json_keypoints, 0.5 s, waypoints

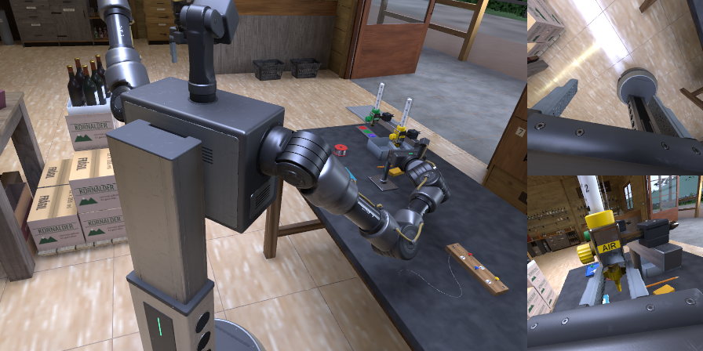R 692 -378 233, 81 58 -1, 58 -81 0, 31. L 474 419 435, 0 0 -100, 0 -100 0, 110. Base. Camera -572 -505 820, 74 39 -54, 50 -86 6
{"right": {"points": [594.4, -447.5, 234.1, 677.1, -356.9, 233.5, 706.8, -398.3, 233.4]}, "left": {"points": [474.4, 418.7, 555.1, 474.4, 353.6, 435.1, 474.3, 483.6, 435.1]}, "base": [0.0, 0.0, 0.000]}

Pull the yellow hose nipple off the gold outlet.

{"right": {"points": [574.8, -402.4, 233.4, 690.0, -367.2, 233.3, 694.4, -388.0, 233.2]}, "left": {"points": [475.1, 418.8, 554.7, 475.1, 353.8, 434.7, 475.1, 483.8, 434.7]}}
